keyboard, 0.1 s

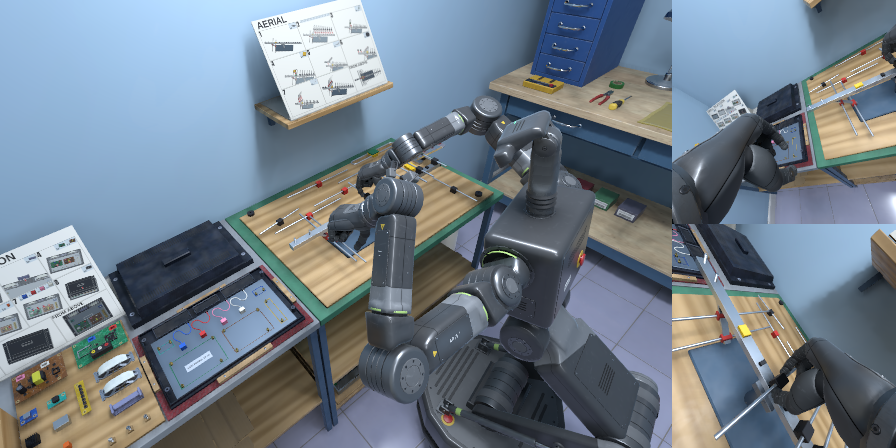R 60 779 1030, -5 100 5, -93 -6 36, 12, tips 15 28 124, 15 65 125, 7 45 63, -10 42 56, -22 41 51. L -7 617 644, -8 99 6, 82 10 -56, 15, tips 15 -26 124, 16 -68 125, 6 -44 74, -10 -40 66, -22 -40 60. Base. Camera 1739, -4 66 75, 100 6 0

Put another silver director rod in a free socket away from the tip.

R> f2 w1 x12 L> x1
